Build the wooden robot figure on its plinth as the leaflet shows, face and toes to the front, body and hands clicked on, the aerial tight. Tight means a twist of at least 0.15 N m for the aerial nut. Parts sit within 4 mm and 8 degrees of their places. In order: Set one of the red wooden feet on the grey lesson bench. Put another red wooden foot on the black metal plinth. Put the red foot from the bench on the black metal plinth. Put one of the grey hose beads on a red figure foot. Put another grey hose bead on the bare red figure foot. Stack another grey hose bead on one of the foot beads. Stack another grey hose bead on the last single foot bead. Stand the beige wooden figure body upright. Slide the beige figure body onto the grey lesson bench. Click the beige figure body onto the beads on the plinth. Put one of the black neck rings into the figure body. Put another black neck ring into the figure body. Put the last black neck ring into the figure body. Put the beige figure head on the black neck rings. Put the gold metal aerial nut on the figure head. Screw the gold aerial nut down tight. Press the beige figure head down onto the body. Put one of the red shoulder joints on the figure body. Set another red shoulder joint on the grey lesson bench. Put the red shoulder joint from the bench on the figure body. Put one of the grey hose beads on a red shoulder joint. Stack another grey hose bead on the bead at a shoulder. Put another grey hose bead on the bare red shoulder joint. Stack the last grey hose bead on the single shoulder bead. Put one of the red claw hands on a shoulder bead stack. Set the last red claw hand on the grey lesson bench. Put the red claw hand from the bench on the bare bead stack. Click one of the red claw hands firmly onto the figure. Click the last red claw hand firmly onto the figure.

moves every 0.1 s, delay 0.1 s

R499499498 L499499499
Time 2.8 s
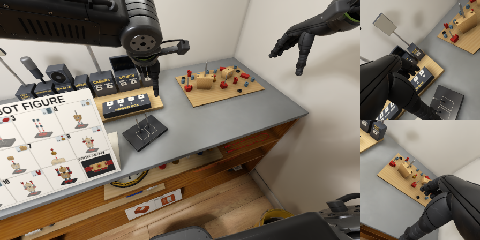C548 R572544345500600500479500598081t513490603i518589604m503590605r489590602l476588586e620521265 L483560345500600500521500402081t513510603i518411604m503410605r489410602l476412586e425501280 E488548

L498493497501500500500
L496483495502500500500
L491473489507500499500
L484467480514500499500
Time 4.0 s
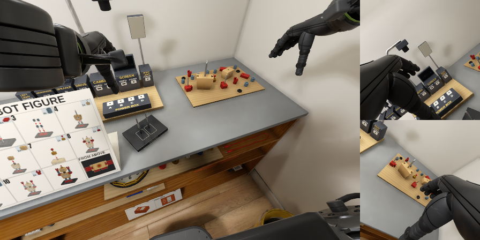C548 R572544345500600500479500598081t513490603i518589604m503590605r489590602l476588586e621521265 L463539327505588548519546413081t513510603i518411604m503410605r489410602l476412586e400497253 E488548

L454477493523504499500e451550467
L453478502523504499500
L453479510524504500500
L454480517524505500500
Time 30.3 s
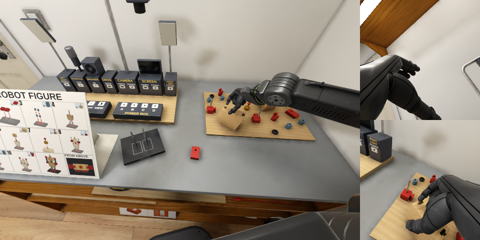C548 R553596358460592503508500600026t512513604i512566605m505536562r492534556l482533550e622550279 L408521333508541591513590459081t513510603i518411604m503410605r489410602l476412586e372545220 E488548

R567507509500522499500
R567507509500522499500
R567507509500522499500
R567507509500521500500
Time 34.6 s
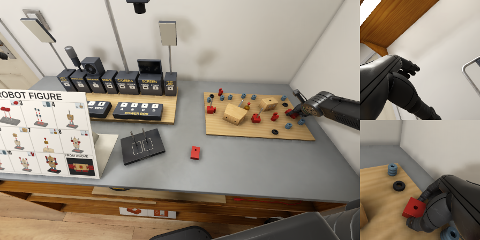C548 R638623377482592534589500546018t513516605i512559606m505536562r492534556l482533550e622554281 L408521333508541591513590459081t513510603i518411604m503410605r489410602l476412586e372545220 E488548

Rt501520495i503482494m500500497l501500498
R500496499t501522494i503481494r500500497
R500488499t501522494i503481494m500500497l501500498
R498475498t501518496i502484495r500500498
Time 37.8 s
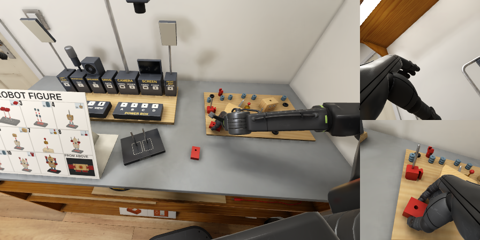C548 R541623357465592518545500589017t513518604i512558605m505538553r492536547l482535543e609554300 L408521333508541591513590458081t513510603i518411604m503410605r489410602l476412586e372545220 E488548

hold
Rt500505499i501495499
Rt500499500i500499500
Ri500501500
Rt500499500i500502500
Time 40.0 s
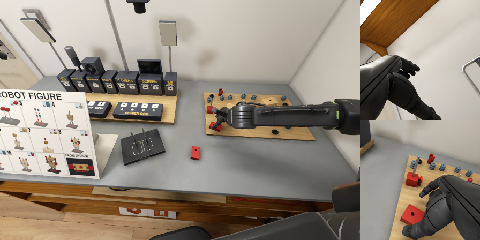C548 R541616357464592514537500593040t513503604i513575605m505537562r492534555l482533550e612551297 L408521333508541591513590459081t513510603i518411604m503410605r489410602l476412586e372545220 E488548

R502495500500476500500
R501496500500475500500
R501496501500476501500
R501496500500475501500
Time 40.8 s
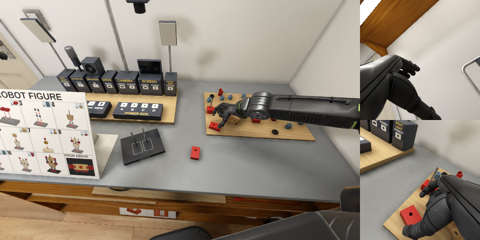C548 R542614357462592493483500598040t513503604i513575605m505537563r492534555l482533550e616549290 L408521333508541591513590459081t513510603i518411604m503410605r489410602l476412586e372545220 E488548

R500496501500475500500
R500495500500475500500
R500495500500475500500
R500495500500475501500
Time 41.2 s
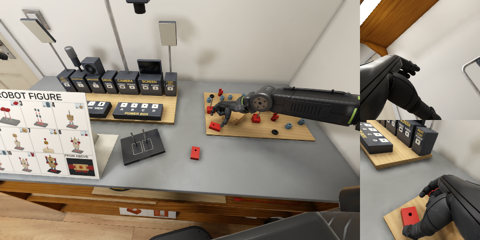C548 R542613357466592483456500590040t513503604i513575605m505537563r492534555l482533550e616549291 L408521333508541591513590459081t513510603i518411604m503410605r489410602l476412586e372546220 E488548

R500496500500475501500
R500496499500475501500
R499496499500475501500
R500496499500475500500
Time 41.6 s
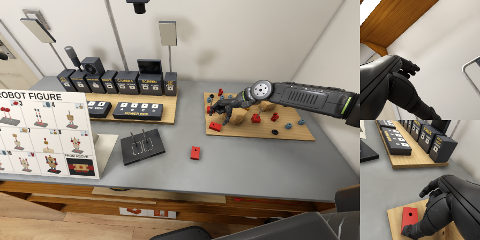C548 R542612357471592474433500574040t513503604i513575605m505537563r492534555l482533550e614551294 L408521333508541591513590458081t513510603i518411604m503410605r489410602l476412586e372546220 E488548

R499496500500476500500
R500496500501478500500
R499497500500481501500
R500497499500486500500
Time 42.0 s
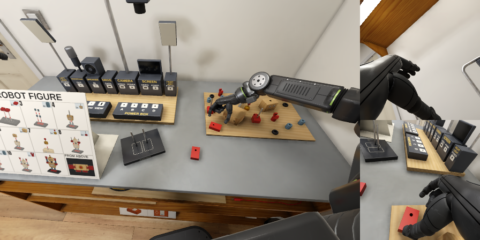C548 R542611357479592467415500553040t513503604i513575605m505537563r492534555l482533550e610552299 L408521333508541591513590458081t513510603i518411604m503410605r489410602l476412586e372546220 E488548

hold
hold
hold
hold
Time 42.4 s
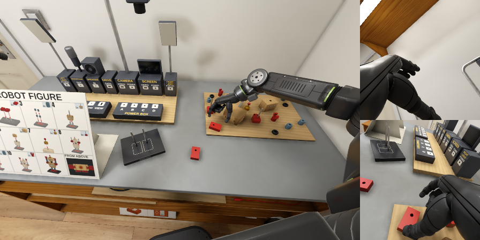C548 R542610357482592465411500545040t513503604i513575605m505537563r492534555l482533550e608553301 L408521333508541591513590459081t513510603i518411604m503410605r489410602l476412586e372546220 E488548

R500511499e498501502
R500522499e495505505
R500529499
R500528499
R500525499
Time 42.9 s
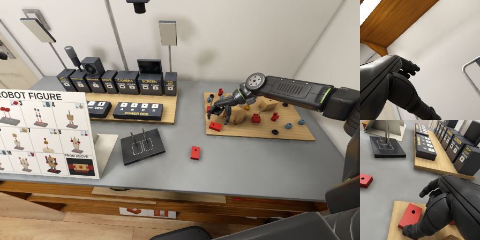C548 R542616357482592465411500545040t513503604i513575605m505537563r492534555l482533550e607554302 L408521333508541591513590459081t513510603i518411604m503410605r489410602l476412586e372546220 E488548

R500521499
R500514499
R500507499
hold
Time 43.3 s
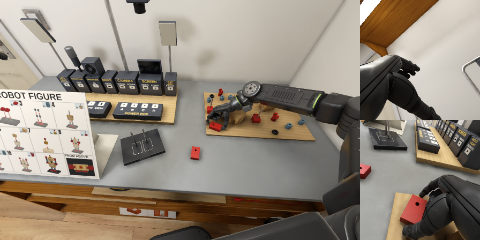C548 R542623357482592465411500545040t513503604i513575605m505537563r492534555l482533550e605557303 L408521333508541591513590458081t513510603i518411604m503410605r489410602l476412586e372546220 E488548

hold
Rt499503500i499495500
Rt500505500i500493500
Ri500493500
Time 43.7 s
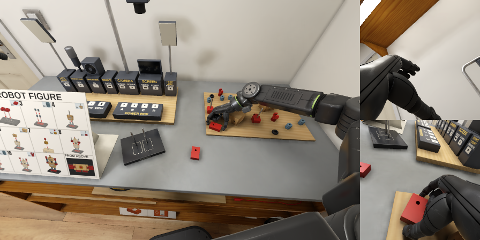C548 R542624357483592465411500545039t513503604i513573605m505537563r492534555l482533550e605558304 L408521333508541591513590459081t513510603i518411604m503410605r489410602l476412586e372546220 E488548

Rt500505500i500494500
Rt500505500i500495500
Rt499505500i499495500
Rt499503500i500496500
Rt500509500i501491500m500500498r500500499l500501499
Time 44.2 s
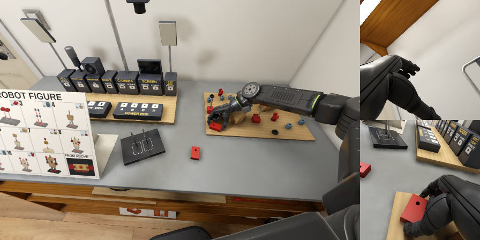C548 R542624357482592465411500545032t513507604i512567605m505537562r492534555l482533550e605558304 L408521333508541591513590459081t513510603i518411604m503410605r489410602l476412586e372546220 E488548

Rt501515499i502485498m500500497r500500497l500500498
Rt500516499
R500499499500499500500t500517498i501484497m500500497l501500498
R500491499r500500498l501501498
R499480499500500500500m500500497r500500498
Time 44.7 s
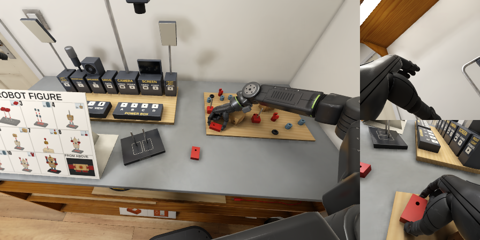C548 R542624357483592465411500545030t513508605i513566605m505537559r492534552l483533547e605558304 L408521333508541591513590459081t513510603i518411604m503410605r489410602l476412586e372546220 E488548

R491466496501504500500r499500498l500500498
R480457492500508500500e508480494
R463459486500514501500t501516498m500500498r500500498l500500498e504477495
R449466481500518501500
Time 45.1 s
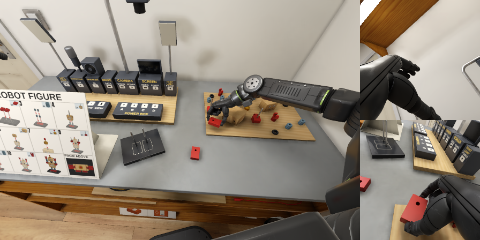C548 R538613355481592466413500549030t513509604i512566605m505537556r491534550l482533545e607554302 L408521333508541591513590459081t513510603i518411604m503410605r489410602l476412586e372546220 E488548

R439475478500521501500
R435480477500522500500m500500498r500501499l500501499
R433482476500522501500
R433483475500522501500
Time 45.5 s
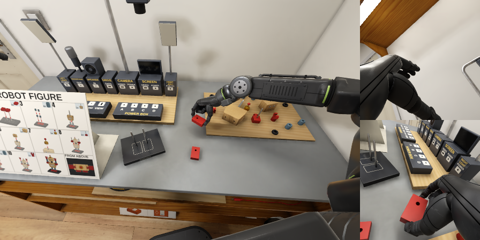C548 R518605349475592472427501568030t513509604i512566605m505537554r492534548l482534544e606546303 L408521333508541591513590459081t513510603i518411604m503410605r489410602l476412586e372546220 E488548

R433483474500522501500e460476526
R433483475500522501500m500501499r499501499l500501499
R434483476500522502500
R437483479501522502500
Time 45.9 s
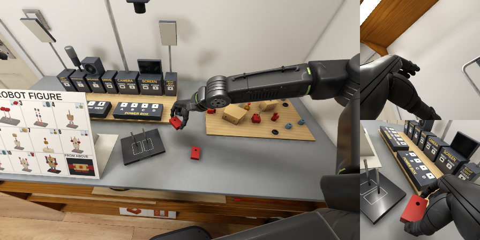C548 R496600342469593478445501584031t513509604i512566605m505538553r492535548l482535543e594537311 L408521333508541591513590458081t513510603i518411604m503410605r489410602l476412586e373545220 E488548

R447486482501519502500e450498523
R459489485500515502500
R475493490
R489496495500504501500
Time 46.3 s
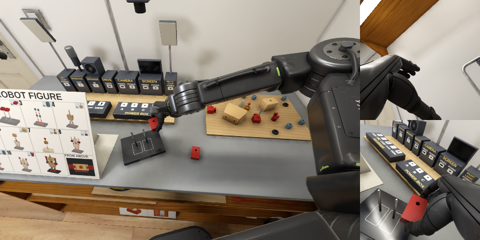C548 R479595336464592486463500593031t513509604i512566605m505538552r491536547l482535543e579536319 L408521333508541591513590458081t513510603i518411604m503410605r489410602l476412586e373545220 E488548

hold
hold
hold
hold
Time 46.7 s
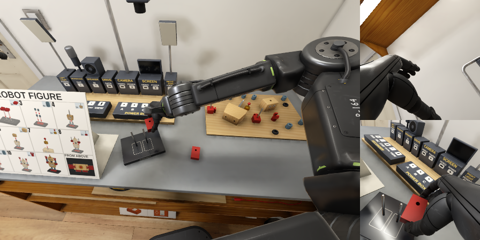C548 R477595336463592486465500594031t513509604i512566605m505538552r491536547l482535543e575536320 L408521333508541591513590459081t513510603i518411604m503410605r489410602l476412586e373545220 E488548

hold
hold
R502500499
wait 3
R494499496
R486499494500500501500
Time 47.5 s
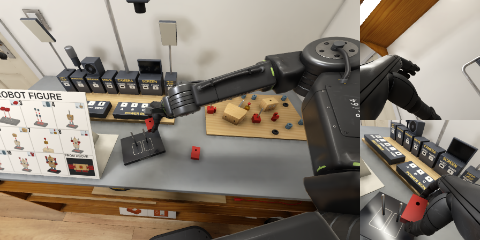C548 R477595336463592486465500594031t513509604i512566605m505538552r491536547l482535543e575536320 L408521333508541591513590459081t513510603i518411604m503410605r489410602l476412586e373546220 E488548

R481501492499500501500
R482504493
R488506494499500501500
R495507497
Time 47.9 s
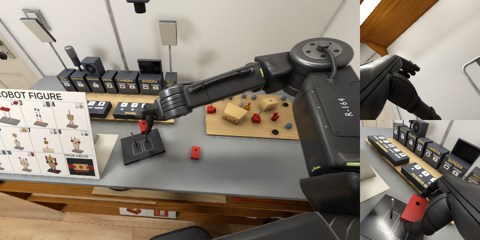C548 R471596334463592485465501594031t513509604i512566605m505538552r491536547l482535543e570537322 L408521333508541591513590459081t513510603i518411604m503410605r489410602l476412586e373545220 E488548

R499508498
R501509499
R501509499e497503501
R501510499
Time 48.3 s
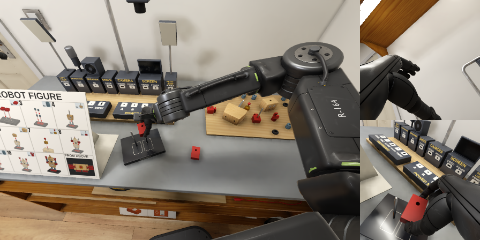C548 R470599333462591485465501594031t513509604i512566605m505538552r491536547l482535543e568539323 L408521333508541591513590459081t513510603i518411604m503410605r489410602l476412586e373545220 E488548

R501512499
R501515499
R502524499
R502533499
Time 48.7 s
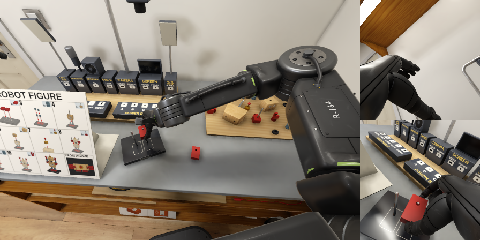C548 R470603333462591485465501594031t513509604i512566605m505538552r491536547l482535543e568541323 L408521333508541591513590459081t513510603i518411604m503410605r489410602l476412586e373545220 E488548

R502540499
R501541499e495529501
R501536499e494525501
R501528499e496517501
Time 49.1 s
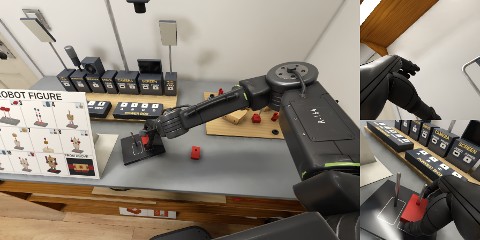C548 R470616333462591485465501594031t513509604i512566605m505538552r491536547l482535543e567550324 L408521333508541591513590458081t513510603i518411604m503410605r489410602l476412586e373546220 E488548

R501516499
R501507499
hold
hold
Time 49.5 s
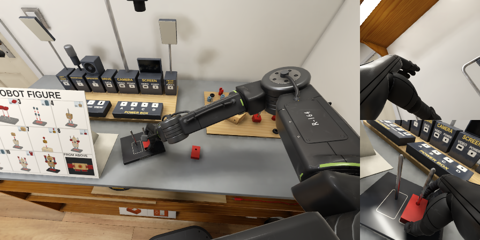C548 R470620333462591485465500594031t513508604i512566605m505538552r491536547l482535543e566553324 L408520333508541591513590459081t513510603i518411604m503410605r489410602l476412586e373545220 E488548

hold
R503501500
R505500501
R508500502
R511500503500500500500
R515500505
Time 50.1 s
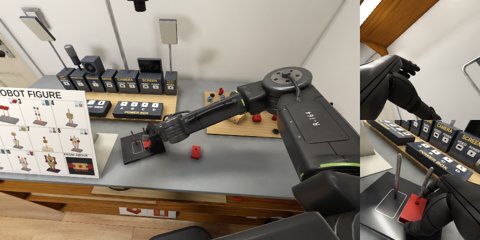C548 R471620334462591485465500594031t514508604i513566605m505538552r491536547l482535543e567553324 L408520333508541591513590459081t513510603i518411604m503410605r489410602l476412586e373545220 E488548

R518500506
R519500506
R518500506
R514499505t500515498i501488498
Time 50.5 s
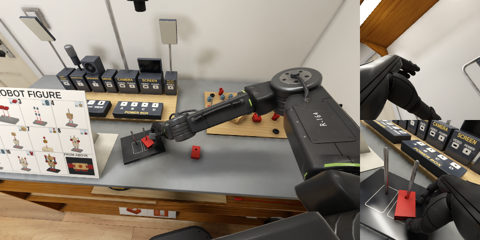C548 R476620335462591485465500594016t514517604i514554603m505538552r491536547l482535543e571553323 L408519333508541591513590459081t513510603i518411604m503410605r489410602l476412586e373545221 E488548

R510499503t500511498i501493499r500501500
Rt500508499i501493499
R504499500t499493502i498509503m500499502r500500502l500499502
Rt499496503i498506504m500498510r500498508l501497507
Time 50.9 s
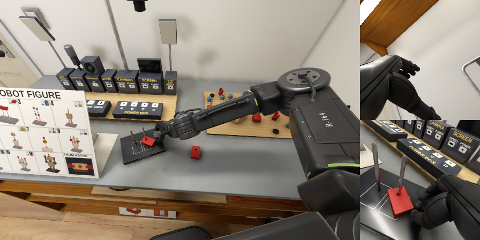C548 R479620337462591485465500594000t514530602i515545602m505538552r491536547l482535543e575552322 L408520333508541591513590459081t513510603i518411604m503410605r489410602l476412586e373545220 E488548

Rt499499502i499503502m500499510
Ri500497501
Rt499506500i500495500
Rt499506500i500495500
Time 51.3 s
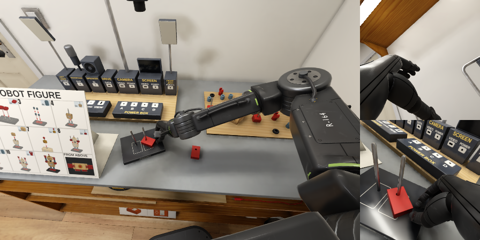C548 R479620337462591485465500594004t513527605i513550606m505537562r491534555l482532550e575552322 L408520333508541591513590459081t513510603i518411604m503410605r489410602l476412586e373545220 E488548

Rt500505500i501493499
Rt500505500
Rt499506500
Rt499503499
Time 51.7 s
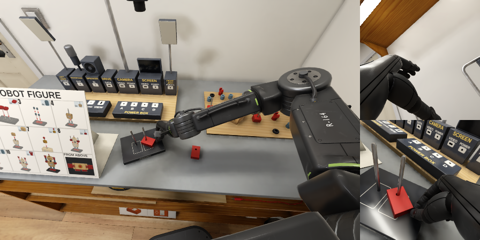C548 R479620337462591485465501594000t513532605i514543605m505537563r491534555l482532550e575552322 L408520333508541591513590459081t513510603i518411604m503410605r489410602l476412586e373545220 E488548

Rt500509496i501493497m500500499r500500499l500501499
Rt501514494i502487495m500500497r500500498l500500498
Ri502488495
R500497499t502509496i502491496r500500498l501500499
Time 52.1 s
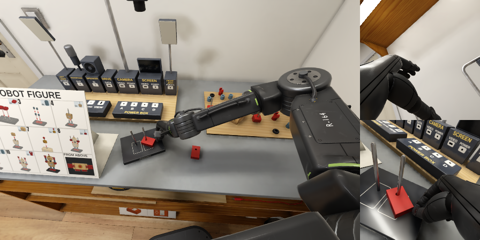C548 R479620337462591485465501594000t512536604i514541605m505537561r491534554l482533548e575552322 L408520333508541591513590458081t513510603i518411604m503410605r489410602l476412586e373545220 E488548

R500490499t501503498i500498498m500499500r501500500
R500482499t501493500i499508500m500500502r500500502l500500501
R500472500500498500500t501488501i498513501m500500503r500500502
R499469500500494500500i499512501l500500502
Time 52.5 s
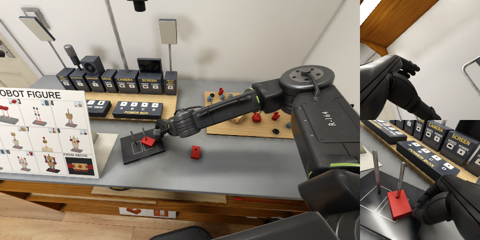C548 R479617337462591485465501594000t512532603i514545604m505536561r492534554l482533548e575551322 L408520333508541591513590459081t513510603i518411604m503410605r489410602l476412586e373545220 E488548

R498474501500488500500m500500501r500500501e501473498
R498483501500482500500
R497490502500479500500
R496494503500477500500
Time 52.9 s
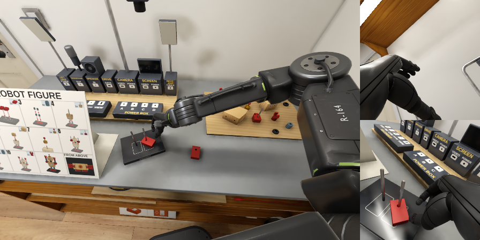C548 R478609337465591480452501588010t513524604i513555605m505537563r492534555l482533550e576544321 L408520333508541591513590459081t513510603i518411604m503410605r489410602l476412586e373545220 E488548

R494497504500477500500
R493499504501477500500e479478501
R493501505501477500500e482489502
R493502505501477500500e488508504
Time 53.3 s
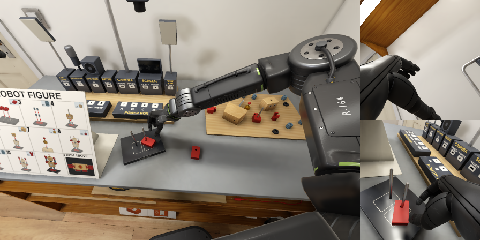C548 R476609338472592472431501572010t513523604i513556605m505537563r492534555l482533550e572536321 L408520333508541591513590459081t513510603i518411604m503410605r489410602l476412586e373545220 E488548

R493503504501477500500e498526505
R494504503501477501500e500539506
R495504502501477501500
R495504502500478501500
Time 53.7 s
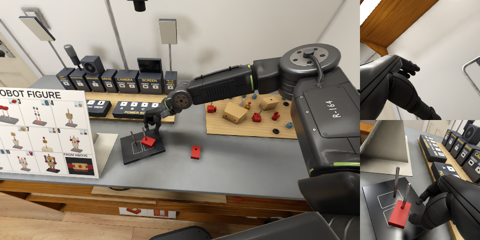C548 R474610339480592466415501552010t513523604i513556605m505537563r492534555l482533550e570540323 L408519333508541591513590458081t513510603i518411604m503410605r489410602l476412586e373545220 E488548

R496503501500481501500
R497503500500485501500
hold
hold
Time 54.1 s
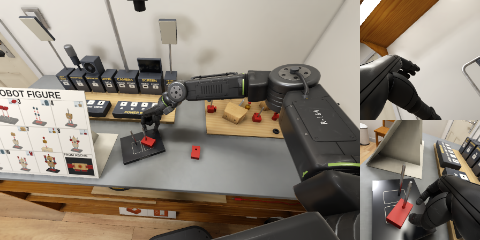C548 R473611340487592463406500533010t513523604i513556605m505537563r492534555l482533550e568551324 L408519333508541591513590458081t513510603i518411604m503410605r489410602l476412586e373545220 E488548

R500499499
hold
hold
hold
Rt500498500i500503500m500500501
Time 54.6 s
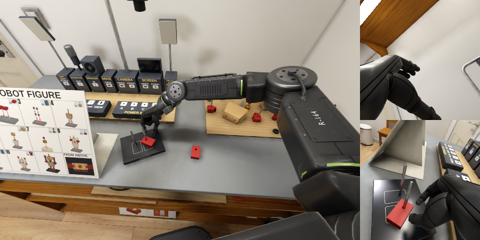C548 R472611340487592463405500531010t513523604i513556605m505537563r492534555l482533550e567552324 L408519333508541591513590459081t513510603i518411604m503410605r489410602l476412586e373545220 E488548

Rt500490502i500512502m499502513
Rt500478502i502523502m498514531
Rt500471499i505527499m498539539
Rt500476497i505520497m500548528
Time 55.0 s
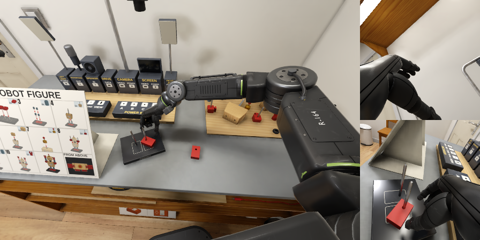C548 R472611340487592463405500531038t512508607i514574608m504543587r492534555l482533550e567552324 L408519333508541591513590459081t513510603i518411604m503410605r489410602l476412586e373545220 E488548

Ri505511497m502535510
Rm502519500
Rm501508499
hold
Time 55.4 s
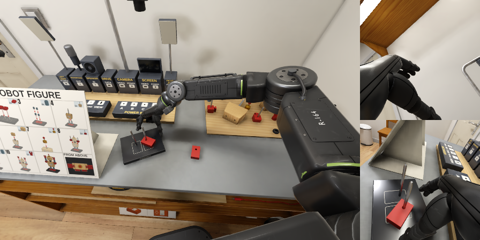C548 R472611340487592463405500531081t513490603i520587605m505587605r492534555l482533550e567552324 L408519333508541591513590459081t513510603i518411604m503410605r489410602l476412586e373545220 E488548

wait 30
Rt500508501i500497500m500496500
Rt500510501i500491500m500491500
Ri500490500m500488500
Rt500506500i500492499m500494500
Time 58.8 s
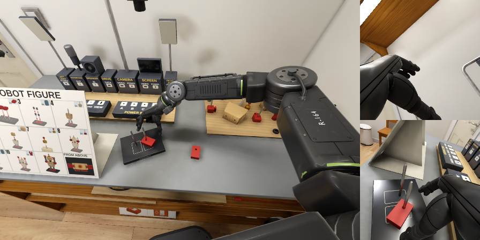C548 R472611340487592463405500531076t513496604i520583606m505585605r492534555l482533550e567552324 L408519333508541591513590459081t513510603i518411604m503410605r489410602l476412586e373545220 E488548

Rt500505500i500499499m500495500
Rt500505501i501500500m500498500
Rt500510500i500497500m500495500r500500499l500500499
Rt500501500i500499500m500498500r500499500l500500501
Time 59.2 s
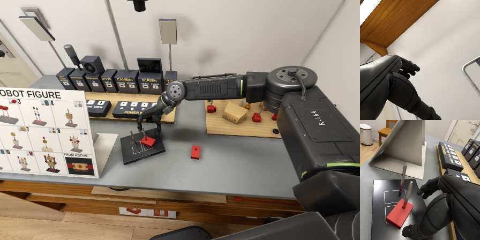C548 R472611340487592463405500531061t513503604i520576605m505577605r492534555l482533550e567552324 L408519333508541591513590459081t513510603i518411604m503410605r489410602l476412586e373545220 E488548

R501501498l500500501
R499505491500503500500r500500501
R497510484500507500500
R497513482500508500500
